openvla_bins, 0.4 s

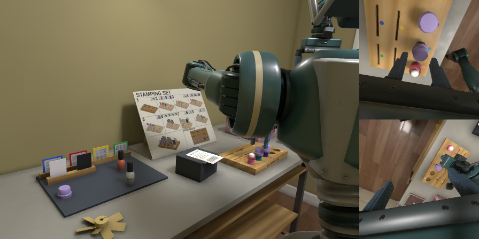R 462 -150 843, -5 97 24, -99 -7 8, 110. L 319 96 987, -5 97 25, 71 21 -67, 45. Base. Camera 414, 5 -97 -24

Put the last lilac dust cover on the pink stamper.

128 128 128 128 128 128 255 73 119 100 128 128 128 123 128 128 128
